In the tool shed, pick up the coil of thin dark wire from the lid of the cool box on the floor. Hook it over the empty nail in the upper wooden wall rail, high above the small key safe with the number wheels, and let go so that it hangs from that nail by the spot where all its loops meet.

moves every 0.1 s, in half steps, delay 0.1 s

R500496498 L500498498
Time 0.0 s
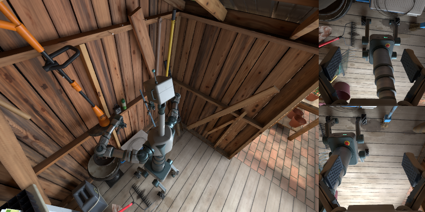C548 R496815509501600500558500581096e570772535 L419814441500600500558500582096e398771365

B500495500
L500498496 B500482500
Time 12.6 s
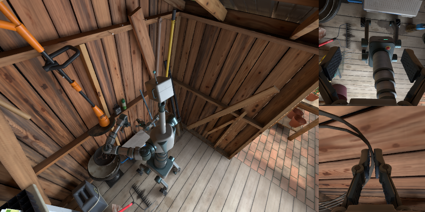C548 R447891534435520574505405531007e538840533 L426823452500600500558500582096e403796381

R500454498500500502500e512468488 L502456498e508458500
R500454498e510468488 L502456498e508458500
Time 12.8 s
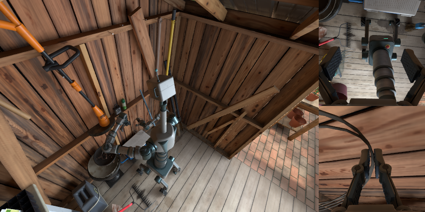C548 R447886534435521573505405531007e541836532 L426817452500600500558500582096e404791381

R500458498e508468488 L502458498e508458500
R502458498e508466490 L502458498e506458500
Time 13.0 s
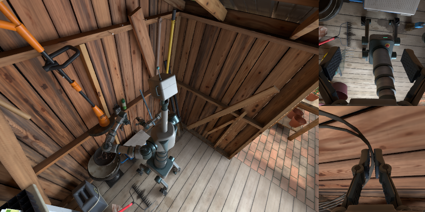C548 R447881534435520573506405531007e542833531 L426813452500600500558500582096e405786381

R502456498e508466490 L500458498e506458500
R502452498e508466490 L500454498e506458500
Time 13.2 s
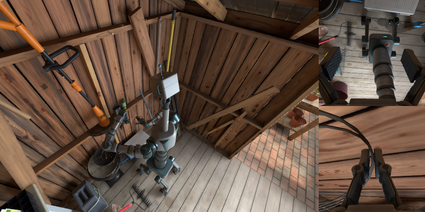C548 R447877534435520573506405531007e543829530 L427808452500600500558500582096e405781380

R502456498e506466490 L502456498e506458500
R502458498e506466490 L502458498e506460500
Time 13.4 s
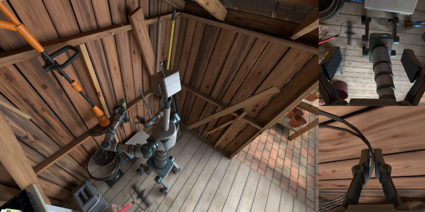C548 R447871534435520573506405531007e545823529 L426803452500600500558500582096e406774380

R500456498e506466490 L500456498e506458500
R500456498e506466490 L500456498e504458500
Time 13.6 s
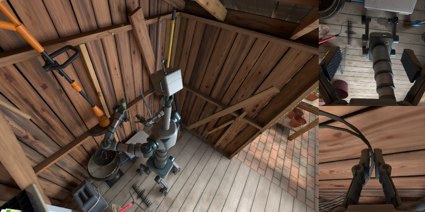C548 R447868534435520573506405531007e545822528 L427799452500600500558500582096e407772380

R502454498e506466492 L500454498e504458502
R502458498e504466492 L502460498e504462502
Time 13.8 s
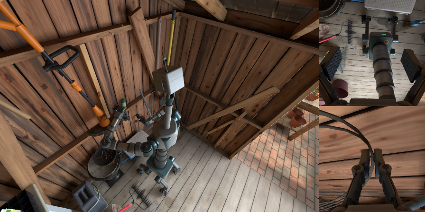C548 R447862534435520573505405531007e546816527 L426794452500600500558500582096e407765380

R502456498e506466492 L502458498e504460502
R502456498e506466492 L502456498e504458502
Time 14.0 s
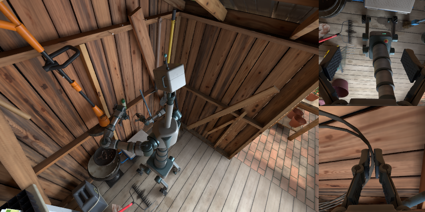C548 R447858534435520573505405531007e547812526 L426790452500600500558500582096e408761379

R502458498498500498500e504466492 L502458498e504460502
R502456498e504466492 L502456498e504460502
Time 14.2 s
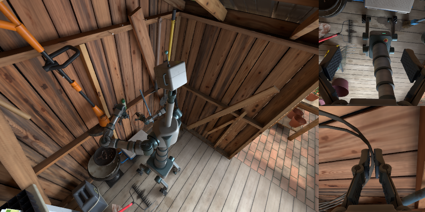C548 R447854534435520573505405531007e548809525 L426785452500600500558500582096e408756379

R500456498500500500500e504468490 L500458498e502460502
R500456498e504468490 L500456498e502458502
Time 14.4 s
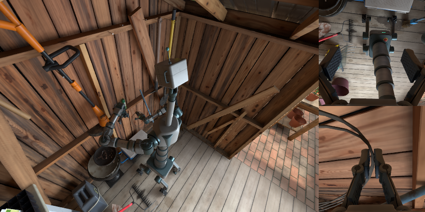C548 R447850534435521573505405532007e548807525 L426782452500600500558500582096e408754379

R502458498e502466492 L500458496e502460502
R502456498e504466492 L502456496e502460502
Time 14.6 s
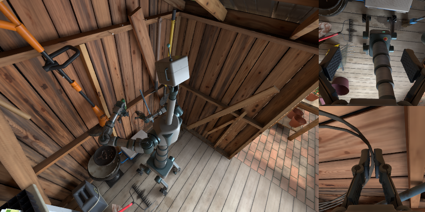C548 R447845534435521573505405531007e549801524 L426776452500600500558500582096e408747379

R502456496e504468490 L502456498e502460502
R500454498e502466490 L502456498500500500500e502458504
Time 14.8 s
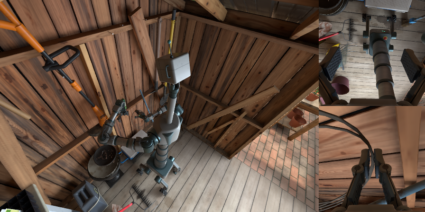C548 R447841534435521573505405531007e550798523 L426772452500600500558500582096e409743379

R502454498e504466492 L502456498e502458504
R502454498e504468492 L502454498e502460504
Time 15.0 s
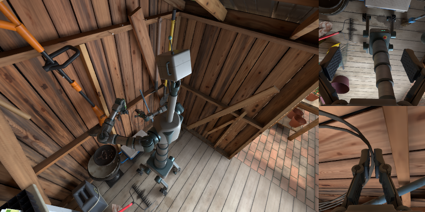C548 R447836534435521573505405531007e551794522 L426767452500600500558500582096e409738379

R502454498e504470490 L502454498e502460504
R502456498e504470490 L502458498e502460502
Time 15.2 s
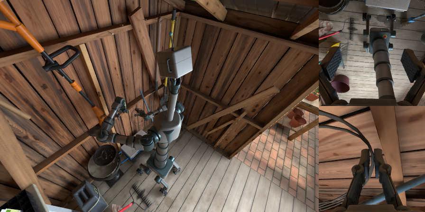C548 R447833534435521573505405531007e551792521 L426764452500600500558500582096e409736379

R502456498e504470490 L502458498e500460502
R502460498e504472488 L500460496e500462502
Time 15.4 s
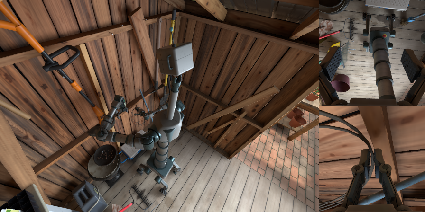C548 R447828534435521573505405531007e552789520 L426759452500600500558500582096e409732379

R500458498e504472488 L500458496e500462502
R500460498e505472486 L502460498e502464502
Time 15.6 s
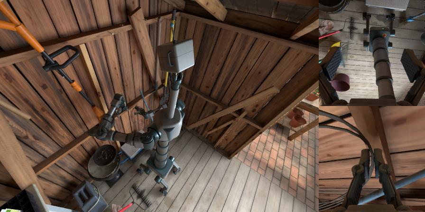C548 R447823534435521573505405531007e553784519 L426754452500600500558500582096e409725379

R502466498e503474484 L502466498e502466502
R502474498e505482484 L502474498e500474502
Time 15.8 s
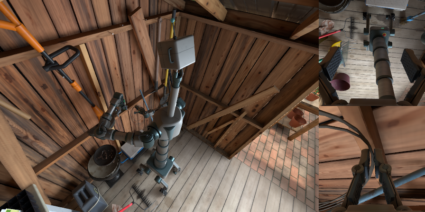C548 R447820534435521573505405531007e554783518 L426751452500600500558500582096e409723379

R502480498e505494484 L502482496e500484502
R502488498e505504486 L502490498
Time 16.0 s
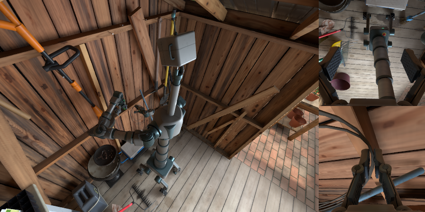C548 R447817534435521573505405531007e554781516 L426748452500600500558500582096e409720379

Re502506490
hold
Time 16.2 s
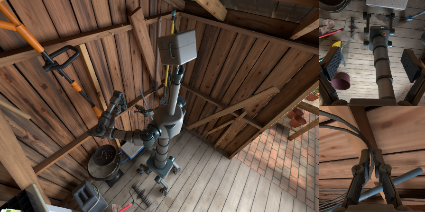C548 R447816534435521573505405531007e556781514 L426748452500600500558500582096e409719379

hold
R500482498
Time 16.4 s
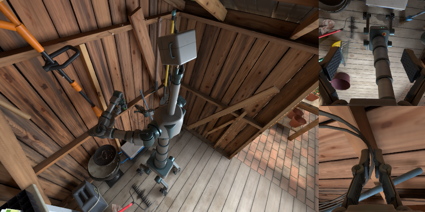C548 R447817534435521573505405531007e556782514 L426748452500600500558500582096e409719379

R500470496
R502452496500498502500
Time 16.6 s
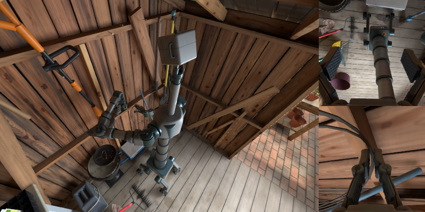C548 R447816534435521573505405531007e556781514 L426748452500600500558500582096e409719379

R502436496500496504500 L502496496
R500416496500496506500
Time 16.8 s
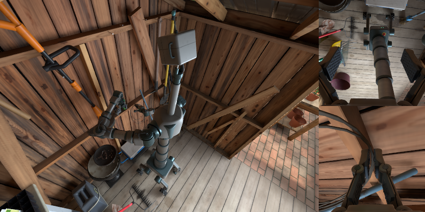C548 R447811534435521573505405531007e557780515 L426748452500600500558500582096e409719379

R498400494502496508500e503474528
R498390492502496508500e499470530
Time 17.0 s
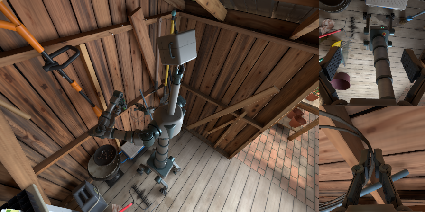C548 R447803533433520572506405532007e558778518 L426748452500600500558500582096e409719379

R498386492502496508500e497470528
R498386492502496508500
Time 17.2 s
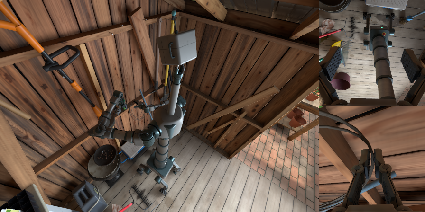C548 R446789533431517570509406532007e558773523 L426747452500600500558500582096e409719379

R500386494502494508500
R498386492500494508500
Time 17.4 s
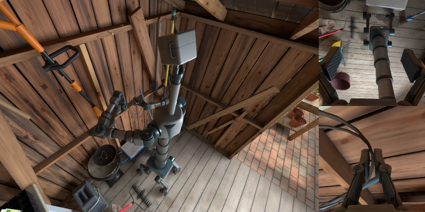C548 R446780532430516570510406531007e558772524 L426748452500600500558500582096e409719379

R498384492500496508500e481466527
R498384492502496508500
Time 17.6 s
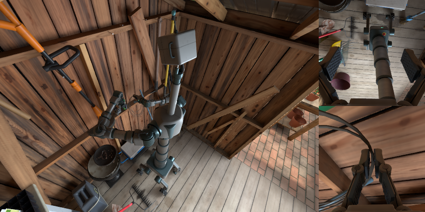C548 R446765531428514568512406532007e556767528 L426748452500600500558500582096e409719379

R498386492502494508500
R500386492502494508500
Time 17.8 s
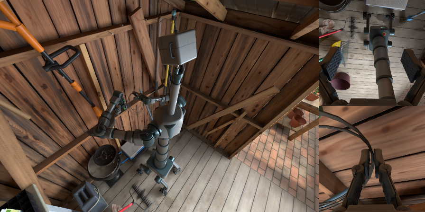C548 R446755531427512567514406532007e555765529 L426748452500600500558500582096e409719379

R500384492502496508500
R500384492500496508500e465458521
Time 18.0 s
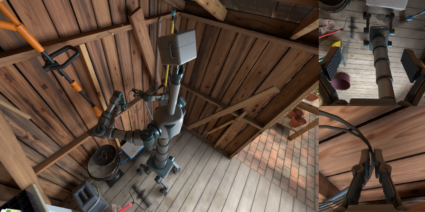C548 R445741530424509565516407532007e551760532 L426748452500600500558500582096e409719379

R498386490500494508500e463454519
R498386490502496508500e461454517
